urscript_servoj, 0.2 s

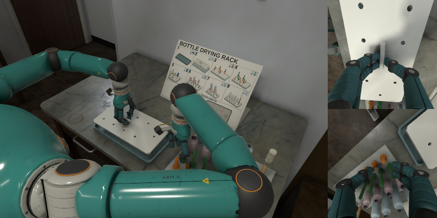R joints 94 86 -60 123 97 -89 5, 430 -261 887, 0 1 -100, 57 82 1, 40, tips 0 -29 146, 12 28 146, -12 28 146. L joints 101 42 -66 103 -98 93 83, 472 23 838, 4 -3 -100, 100 1 4, 4, tips 0 10 144, 12 -11 146, -12 -11 146. Torso joints 390. Base. Camera -6 -512 1508, 61 44 -66, 60 -80 1
servoj([1.6342, 1.4954, -1.0487, 2.1421, 1.6966, -1.5492, 0.0902]) # right
rq_move(173) # right
set_thumb([0.000, -0.029, 0.146]) # right
set_index([0.012, 0.028, 0.146]) # right
set_middle([-0.012, 0.028, 0.146]) # right
servoj([1.7666, 0.7290, -1.1524, 1.8041, -1.7139, 1.6260, 1.4440]) # left
rq_move(248) # left
set_thumb([0.000, 0.010, 0.144]) # left
set_index([0.012, -0.011, 0.146]) # left
set_middle([-0.012, -0.011, 0.146]) # left
set_torso([0.390])
set_base([0.000, 0.000, 0.0000])

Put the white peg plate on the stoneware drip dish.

rq_move(172) # right
set_thumb([0.000, -0.030, 0.146]) # right
set_index([0.012, 0.029, 0.147]) # right
set_middle([-0.012, 0.029, 0.147]) # right
servoj([1.7507, 0.7124, -1.1586, 1.7674, -1.7057, 1.6174, 1.4118]) # left
rq_move(255) # left
set_thumb([0.000, -0.017, 0.128]) # left
set_index([0.012, 0.011, 0.135]) # left
set_middle([-0.012, 0.011, 0.135]) # left
set_base([0.000, 0.000, -0.0001])
